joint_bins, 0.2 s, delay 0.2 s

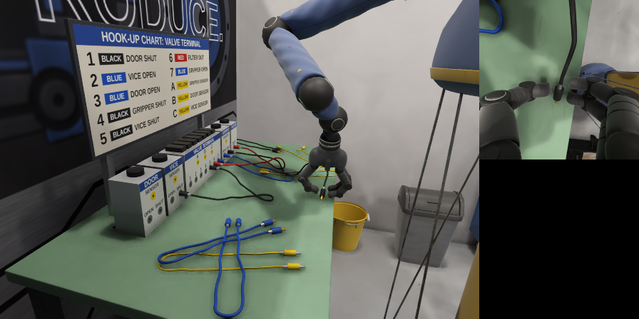R joints 69 40 -120 128 -81 -36 20, 373 -263 863, -6 -23 -97, -96 27 -1, 27, tips 0 -25 158, 15 24 160, -15 24 160. Torso joints 939. Base. Camera 672 597 1287, -3 -94 -33, -100 3 0

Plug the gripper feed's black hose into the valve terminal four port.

128 128 128 128 128 128 128 45 128 128 128 128 128 128 128 128 128 128 128 128 128
